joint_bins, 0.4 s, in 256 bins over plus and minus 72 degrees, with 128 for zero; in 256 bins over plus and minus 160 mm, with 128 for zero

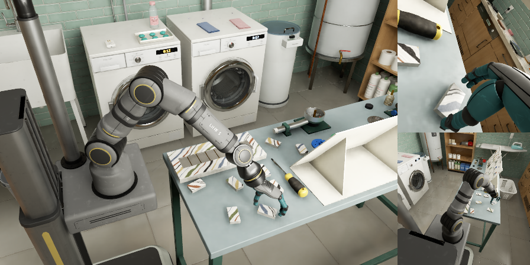R joints 27 29 -3 106 -42 13 55, 488 -265 28, -1 0 -100, 70 -71 0, 67, tips 13 0 105, 18 79 106, 3 79 105. Torso joints 537. Base. Camera 58 -805 823, 28 74 -61, 94 -35 -1

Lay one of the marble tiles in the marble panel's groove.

125 130 125 128 127 126 131 174 128 133 128 128 124 128 128 123 128 128 128 128 128
